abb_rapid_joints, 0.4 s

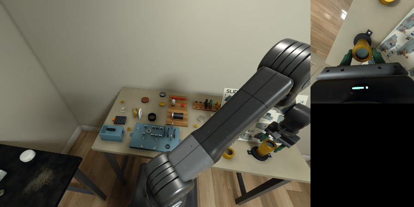R joints 52 54 73 -1 53 -3, 362 -497 102, -1 0 -100, 76 66 -1, 58. Torso joints 526. Base. Camera -88 11 751, 70 12 -70, 17 -99 0
MoveAbsJ [52.1,53.6,73.2,-0.7,53.1,-2.7], vmax, fine, tool0;
g_MoveTo 58.4;
Set_torso [526.3];
Set_base [0.0,0.0,0.0];

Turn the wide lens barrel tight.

MoveAbsJ [52.2,53.6,73.0,-0.4,53.7,46.5], vmax, fine, tool0;
g_MoveTo 48.5;
